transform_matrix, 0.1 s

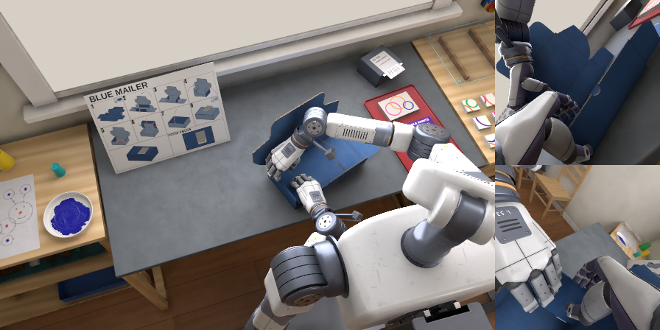R 472 111 94, 3 0 -100, -36 93 -1, 36, tips 15 21 124, 21 73 125, 4 71 124, -12 74 122, -28 75 109. L 402 59 47, 39 17 -90, -92 8 -38, 60, tips 15 -9 124, 21 -84 125, 4 -85 126, -13 -85 122, -28 -87 109. Base. Camera -97 369 1349, 44 -11 -89, -24 -97 0
right matrix: -0.931 -0.363 0.026 0.472 -0.363 0.932 0.001 0.111 -0.025 -0.008 -1.000 0.094; gripper: 0.036; thumb: 0.015 0.021 0.124; index: 0.021 0.073 0.125; middle: 0.004 0.071 0.124; ring: -0.012 0.074 0.122; little: -0.028 0.075 0.109
left matrix: -0.010 -0.920 0.392 0.402 -0.982 0.084 0.172 0.059 -0.191 -0.383 -0.904 0.047; gripper: 0.060; thumb: 0.015 -0.009 0.124; index: 0.021 -0.084 0.125; middle: 0.004 -0.085 0.126; ring: -0.013 -0.085 0.122; little: -0.028 -0.087 0.109
base: 0.000 0.000 0.000

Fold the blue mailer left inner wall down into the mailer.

right matrix: -0.932 -0.362 0.024 0.474 -0.362 0.932 -0.012 0.104 -0.018 -0.020 -1.000 0.084; gripper: 0.038; thumb: 0.015 0.020 0.124; middle: 0.004 0.074 0.126; little: -0.028 0.076 0.109
left matrix: -0.001 -0.920 0.392 0.397 -0.986 0.066 0.150 0.060 -0.164 -0.387 -0.907 0.062; thumb: 0.014 -0.009 0.124; index: 0.021 -0.085 0.125; middle: 0.004 -0.084 0.126; ring: -0.013 -0.083 0.122
